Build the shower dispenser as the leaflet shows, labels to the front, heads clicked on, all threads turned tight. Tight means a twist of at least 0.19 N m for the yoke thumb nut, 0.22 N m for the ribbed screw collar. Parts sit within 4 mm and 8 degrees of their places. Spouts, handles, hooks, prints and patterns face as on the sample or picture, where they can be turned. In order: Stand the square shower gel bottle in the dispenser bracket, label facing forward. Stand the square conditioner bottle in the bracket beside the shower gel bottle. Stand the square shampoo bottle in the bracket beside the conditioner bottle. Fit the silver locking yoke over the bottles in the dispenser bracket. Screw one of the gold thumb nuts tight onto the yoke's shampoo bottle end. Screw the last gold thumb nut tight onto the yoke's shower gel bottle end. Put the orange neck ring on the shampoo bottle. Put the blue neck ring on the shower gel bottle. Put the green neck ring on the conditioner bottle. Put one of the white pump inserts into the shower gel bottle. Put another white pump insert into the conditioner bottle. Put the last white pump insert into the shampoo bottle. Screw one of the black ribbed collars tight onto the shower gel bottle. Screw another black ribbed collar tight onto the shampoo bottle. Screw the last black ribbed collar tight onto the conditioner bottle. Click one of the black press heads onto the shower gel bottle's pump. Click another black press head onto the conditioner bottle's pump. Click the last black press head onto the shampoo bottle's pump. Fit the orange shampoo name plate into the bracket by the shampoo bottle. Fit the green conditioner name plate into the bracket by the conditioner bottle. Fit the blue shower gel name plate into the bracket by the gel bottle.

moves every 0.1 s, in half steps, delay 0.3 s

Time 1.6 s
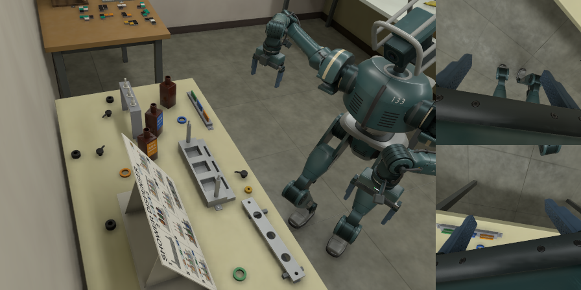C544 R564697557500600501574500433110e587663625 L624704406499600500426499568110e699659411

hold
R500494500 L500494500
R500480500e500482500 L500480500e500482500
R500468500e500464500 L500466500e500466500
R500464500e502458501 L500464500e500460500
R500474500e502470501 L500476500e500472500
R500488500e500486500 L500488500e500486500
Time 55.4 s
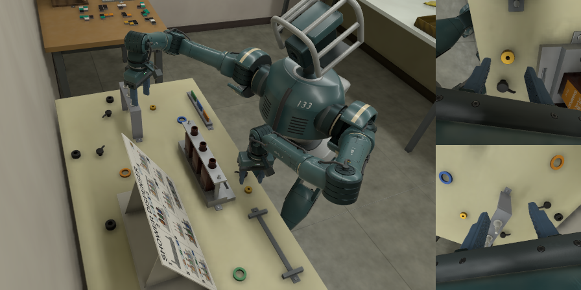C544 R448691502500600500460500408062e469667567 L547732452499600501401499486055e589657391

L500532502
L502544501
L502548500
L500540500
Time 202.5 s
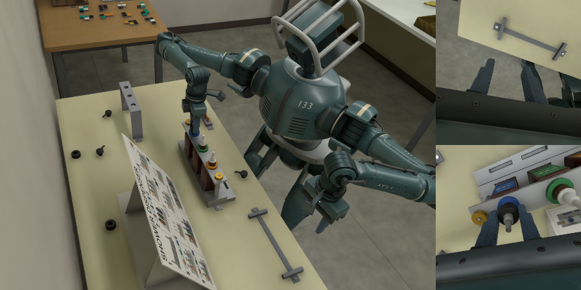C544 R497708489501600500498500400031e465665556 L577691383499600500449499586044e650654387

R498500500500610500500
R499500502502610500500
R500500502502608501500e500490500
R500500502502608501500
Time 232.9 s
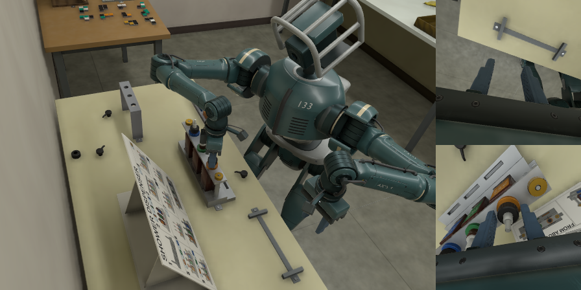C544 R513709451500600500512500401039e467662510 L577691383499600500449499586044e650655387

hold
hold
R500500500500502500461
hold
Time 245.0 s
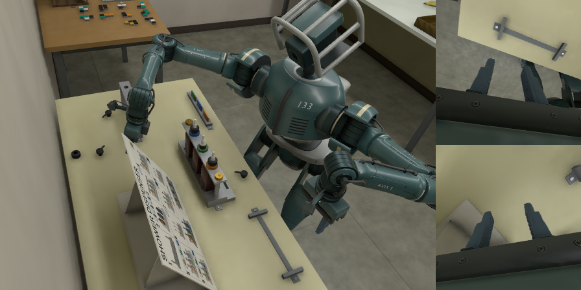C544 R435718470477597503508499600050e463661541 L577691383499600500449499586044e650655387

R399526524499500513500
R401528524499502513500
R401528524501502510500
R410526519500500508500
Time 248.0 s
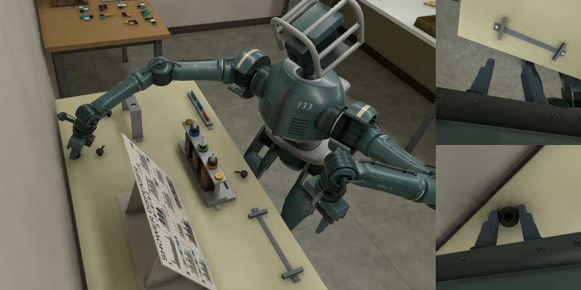C544 R387745481463593505512500599031e462676528 L576691383499600500449499586044e650655387

R512482499500498500500
R526464497500496500500
R550450493500488500500
R574448489500476498500e504460571
R590446489500460498500
R596448488500450498500
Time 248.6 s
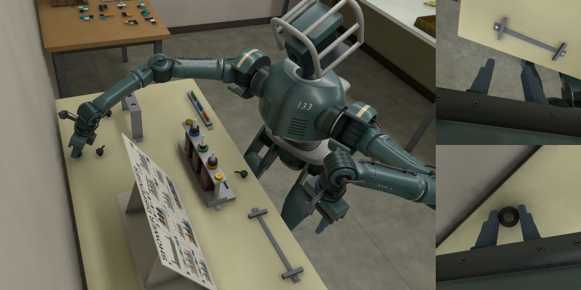C544 R391740481462593504509500600031e462672535 L577691383499600500449499586044e650655387

R597450485502444500500
R601450484502440500500
R604450486500438498500
R602450486500440498500
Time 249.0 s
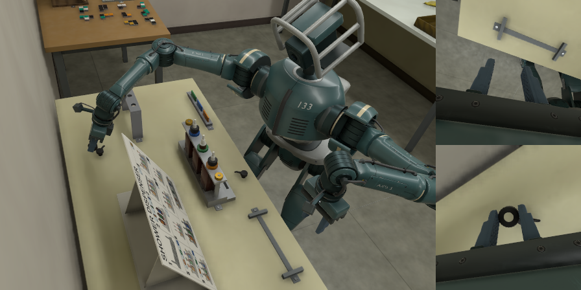C544 R410728478463593492479500598031e464666551 L576691383499600500449499586044e650655387

R600450487501440498500
R601450484501440498500e511488528
R604450486500440500500
R604450486500440500500
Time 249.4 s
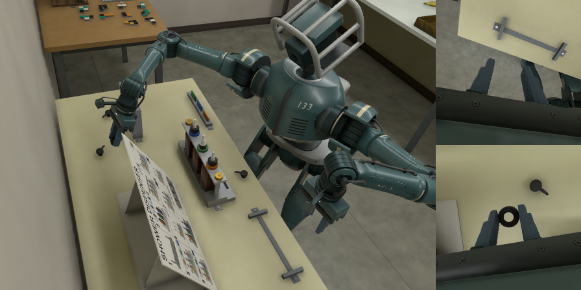C544 R432717475470593477439500579031e467665562 L576691383499600500449499586044e650655387

R604450488500438498500
R604450488500438498500
R604450488501440498500
R606450487502438500500
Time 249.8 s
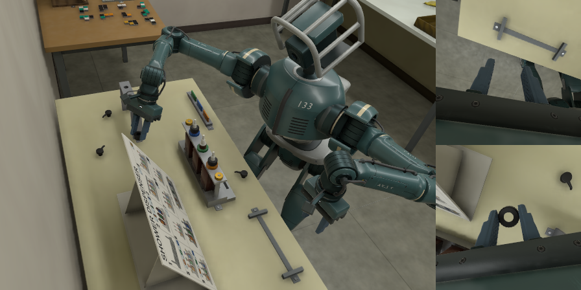C544 R455706473483593467411500545031e469663566 L577691383499600500449499586044e650655387

R609452489500438500500
R609456489500442498500e495470474
R611464490500446498500
R605480490500454498500
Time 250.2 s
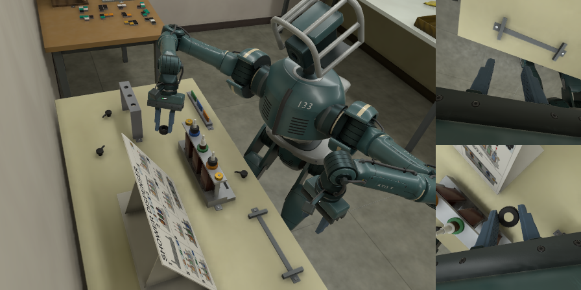C544 R480694470501593463400499496031e468660563 L577691383499600500449499586044e650655387

R587510492500468498500
R558540493500482498500
R530550496
R508542500500498500500
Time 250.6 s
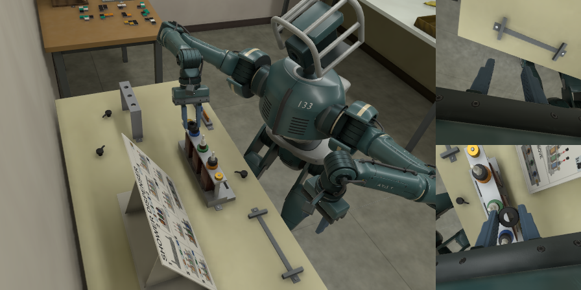C544 R501691469513593465407500464031e467655556 L577691383499600500449499586044e650654387

R500524500
hold
hold
hold
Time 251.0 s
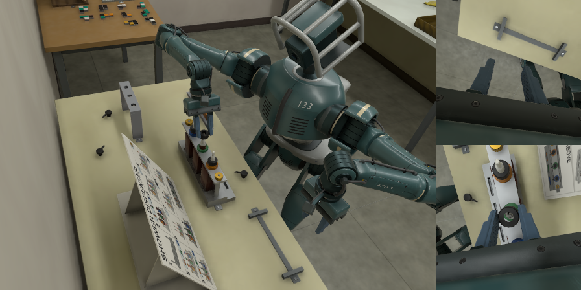C544 R505699468515593466408500460031e466657555 L576691383499600500449499586044e650654387

R500500500
R500504500
R500508500
R500510500
R500510500
R500510500
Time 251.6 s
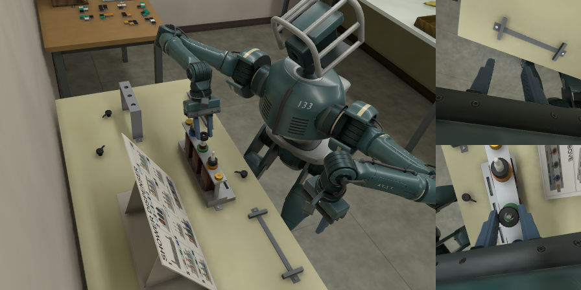C544 R505700468515593466408500461031e466658555 L577691383499600500449499586044e650654387

R500512500
R500512500
R500510500
R500510500
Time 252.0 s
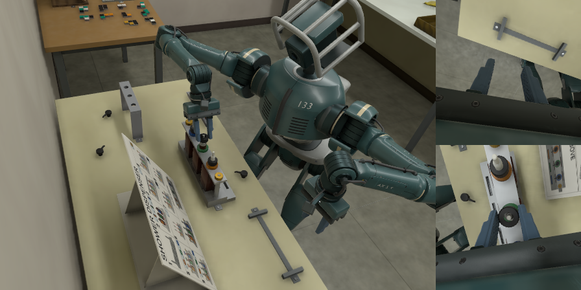C544 R506702468515593466408500461031e466659555 L577691383499600500449499586044e650654387

R500512500
R500512500
R500510502
R500510502e502496501
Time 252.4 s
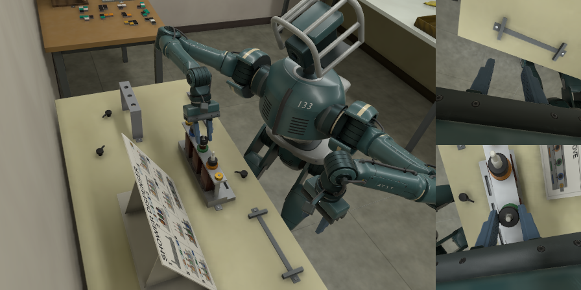C544 R506704468515593466408500461031e466660555 L577691383499600500449499586044e650654387

R498510500
hold
hold
hold
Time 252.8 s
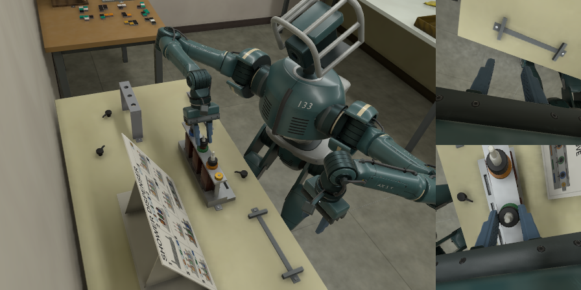C544 R506707469515593466408500461031e466659556 L577691383499600500449499586044e650655387

R500498500500500500510
hold
hold
hold
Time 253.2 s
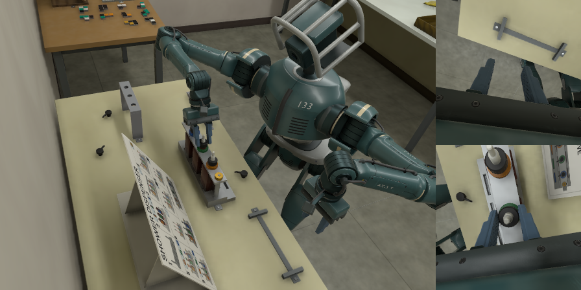C544 R505707469516593466408501461033e466660556 L577691383499600500449499586044e650655387

R500500500502496501500
R500502500507474504500
R500502500512450507500
R500502502513438509500
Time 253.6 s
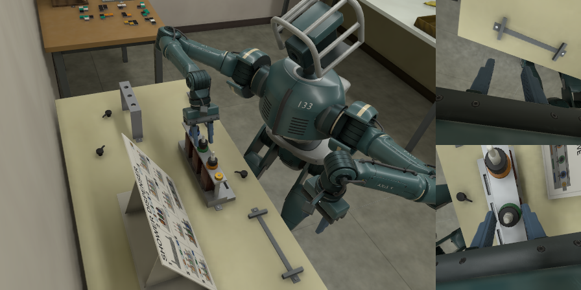C544 R505707469515593467409501460041e466659555 L576691383499600500449499586044e650655387

R499502502513436511500
R499502502512438513500
R500502500510438514500e497484457
R500502502508438514500
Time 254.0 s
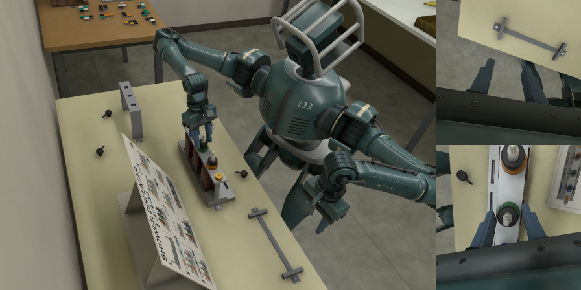C544 R505707469520596483433501426041e464658547 L576691383499600500449499586044e650655387

R499500502506436515500
R499500502504438517500
R499502502503436518500
R500502502500436516500e502490477
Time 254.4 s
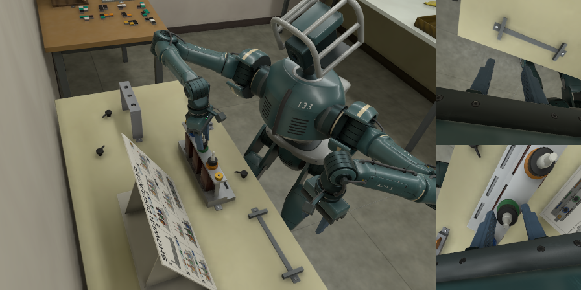C544 R505708469513599498480501402041e464656538 L577691383499600500449499586044e650655387

R498502500498442515500
R498502500499464511500
hold
hold
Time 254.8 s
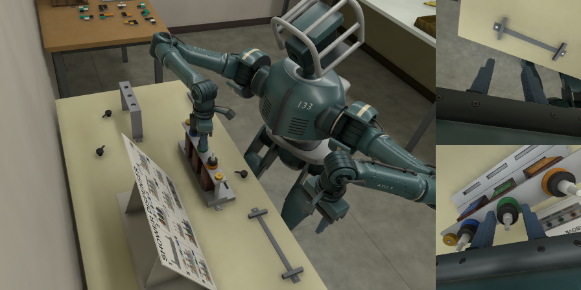C544 R505708470502600501520500402041e464654533 L576691383499600500449499586044e650655387

hold
R500498500500500500460
hold
R500500500
hold
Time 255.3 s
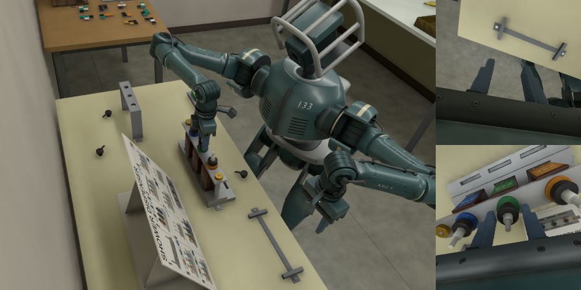C544 R505708470500600501526501403041e464654533 L576691383499600500449499586044e650655387

hold
hold
R500500500500526500500
R500502500500570500500
R500502500500600500500e503486503
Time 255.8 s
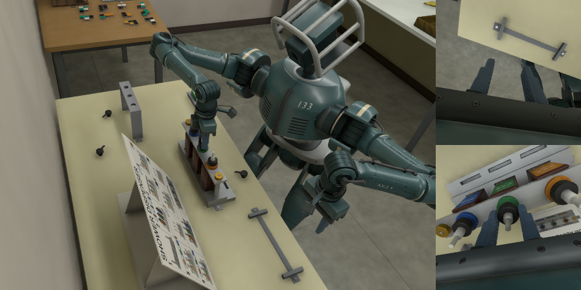C544 R505708470500600501524501403032e464654533 L577691383499600500449499586044e650655387

R500502500500610500500
R500502500498610500500
R500502498498612500500e505484503
R500502498500610500500
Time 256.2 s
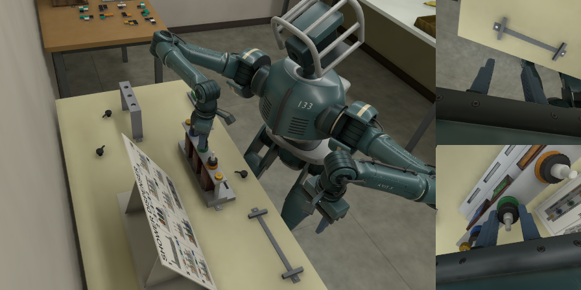C544 R505708470500600501463501407032e465652533 L577691383499600500449499586044e650654387

R500502498500610500500
R500502498498612500500e505484505
R500502498498612500500
R500502498498612500500
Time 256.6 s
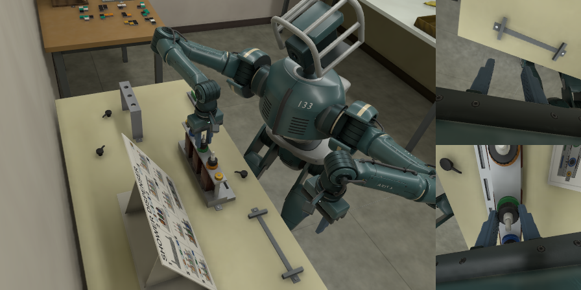C544 R505708470500600501407501464032e465649533 L577691383499600500449499586044e650654387

R500502498498614500500e507482502
R500502498498612500500
R500502498499612502500
R498500499499610502500
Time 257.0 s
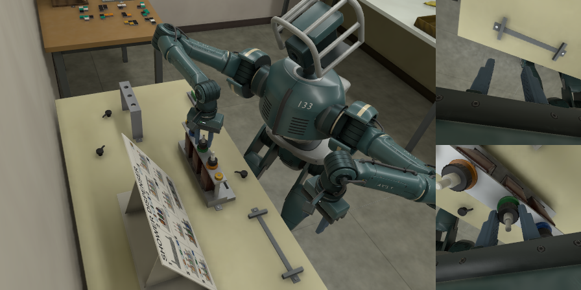C544 R505708470501600501411500545032e467645534 L577691383499600500449499586044e650654387

R498500499498612500500e509480504
R500500500498610500500
R500500500500610500500
R500500500500612500500e512478499
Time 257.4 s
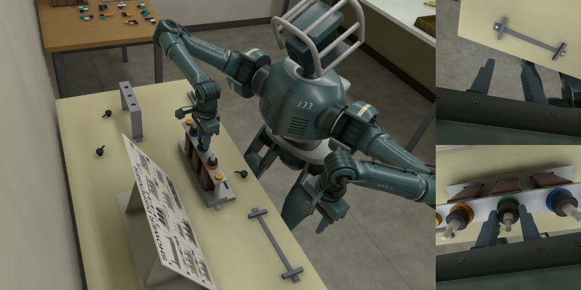C544 R505708470501600501473499596032e468642534 L577691383499600500449499586044e650654387

R500500498500612500500
R500500500500588500500
R498500500500542500500
hold
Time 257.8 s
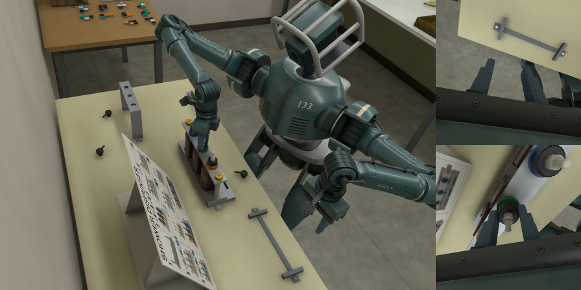C544 R505709470500600501552499585032e470637534 L577691383499600500449499586044e650655387

hold
R500500500500500502510
R500500500499500502507
hold
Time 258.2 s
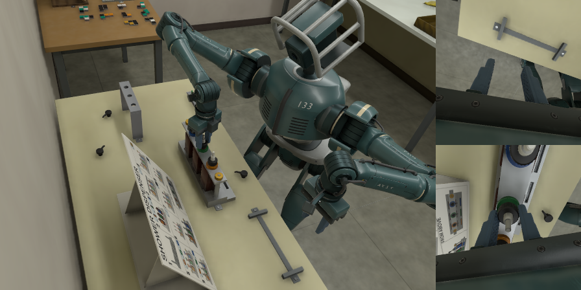C544 R505709470501600501567499574032e471637535 L577691383499600500449499586044e650655387

R500500500500500500500
R500500498500492500500
R500500498500454500500
R500500500500416500500
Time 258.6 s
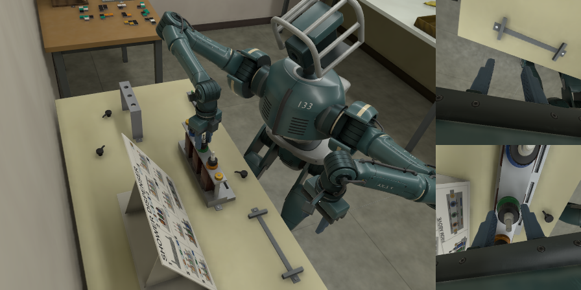C544 R505709470500600501567499574039e471636535 L576691383499600500449499586044e650655387

R500502502500398500500e492516500
R500502502500392500500
R500500500500392500500
R500500500500392500500
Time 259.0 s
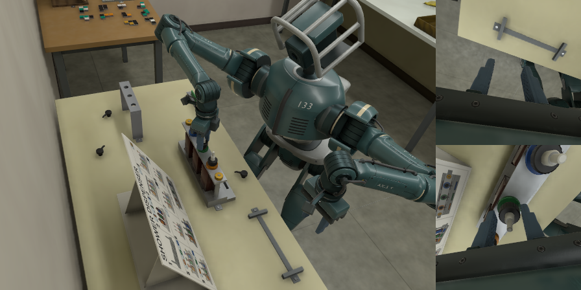C544 R505709470500600500522500598039e469639535 L576691383499600500449499586044e650654387

R500500500500390500500e495514497
R500500500500392500500
R500500500500392500500
R500500500500392500500
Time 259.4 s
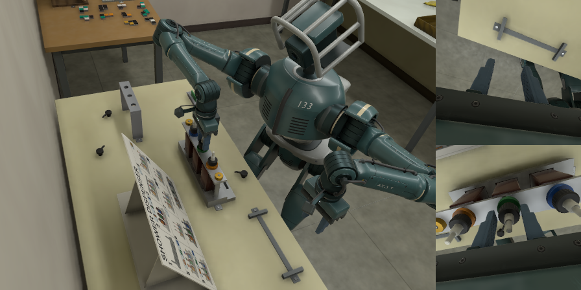C544 R505709470501600500444500583039e467643534 L576691383499600500449499586044e650654387

R500500500500392500500e496512499
R500500500500392500500
R500500500500392500500
R500500500500392500500
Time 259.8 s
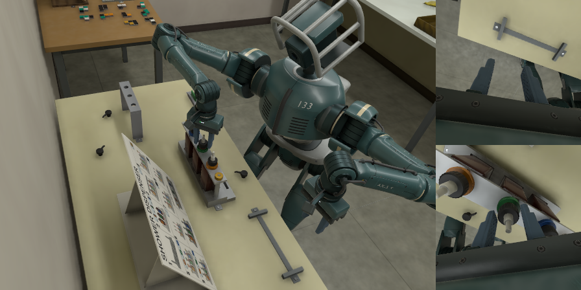C544 R505709470501600501402501518039e466647534 L576691383499600500449499586044e650655387

R500500500500390500500e496510499
R500500500500392500500
R500502500500392500500
R500502500500392500500
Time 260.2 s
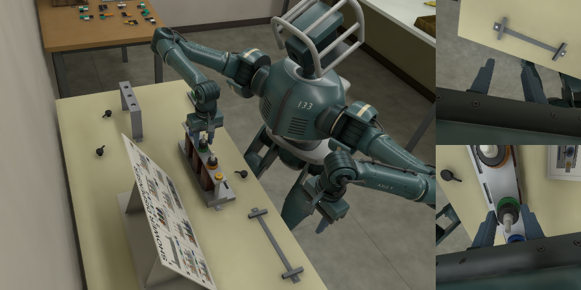C544 R505708470501600501425501434039e465650533 L576691383499600500449499586044e650654387

R500500500500392500500e496510501
R500500500500398500500
R500500500500436500500
hold
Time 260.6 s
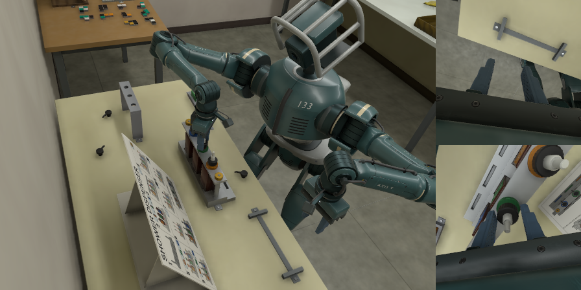C544 R505709470500600501486501401039e464653533 L576691383499600500449499586044e650655387

hold
hold
R500500500500500500461
hold
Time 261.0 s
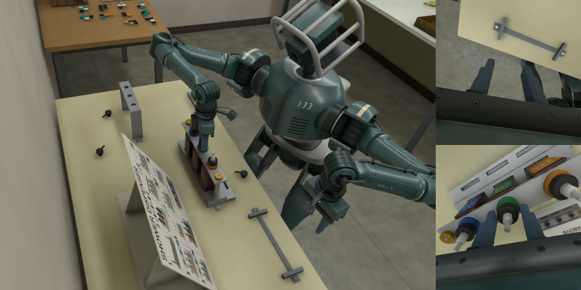C544 R505709470500600501514501401039e464654533 L577691383499600500449499586044e650655387

hold
hold
R500500500500524500500
R500500500500566500500e503488503
R500500500500598500500
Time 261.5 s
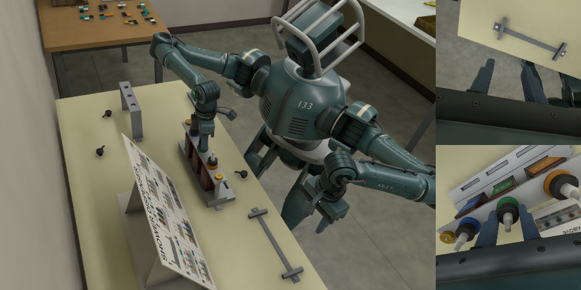C544 R505709470500600501515501401032e464654533 L577691383499600500449499586044e650655387

R500500500500606500500
R500500500500608500500
R500500500500608500500e505482503
R500500500500608500500
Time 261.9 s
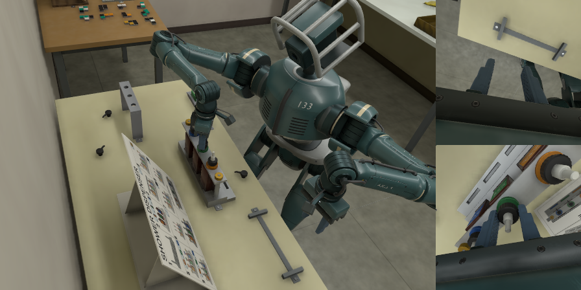C544 R505709470501600501463501407032e465652533 L577691383499600500449499586044e650655387

R500500500498608500500
R500500498500608500500e506484500
R500500498500610500500
R500500498500608500500
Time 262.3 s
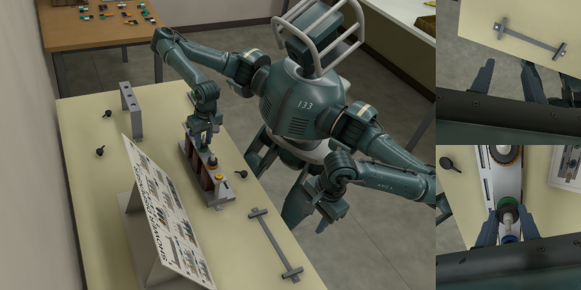C544 R505709470501600501408501461032e465649534 L577691383499600500449499586044e650654387

R500500500498608500500
R500500500499608502500e507480502
R500500500500608500500
R500500498500608500500
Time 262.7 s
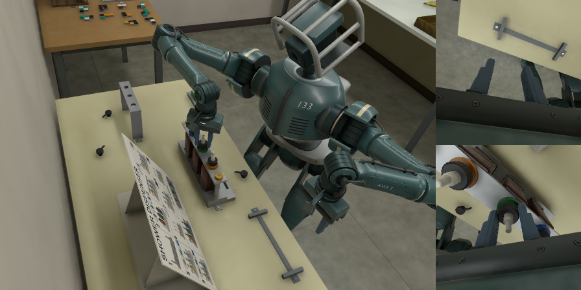C544 R505709470501600501413500549032e466646534 L577691383499600500449499586044e650655387

R500500498500608500500e508480500
R500500498500608502500
R500500500499608502500
R500500500498606500500
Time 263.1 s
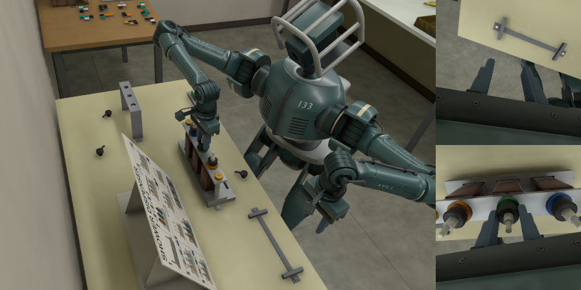C544 R505709470501600501475499597032e468642534 L576691383499600500449499586044e650654387

R500500500500606500500e511478503
R500500498500584500500
R500500500500542500500
hold
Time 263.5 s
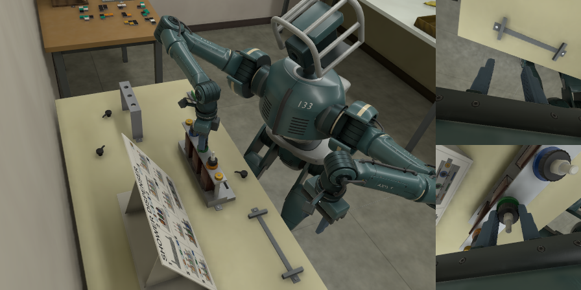C544 R505709470501600501543499590032e470638534 L576691383499600500449499586044e650655387

hold
hold
R500500498500500500510
R500500498500500500507
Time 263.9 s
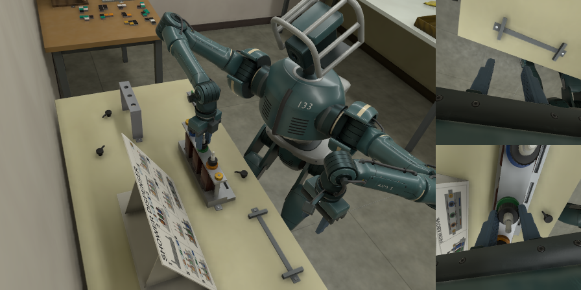C544 R505709470501600501567499575032e471637535 L576691383499600500449499586044e650655387

R500500500
hold
R500500502500476500500
R500500500500434500500
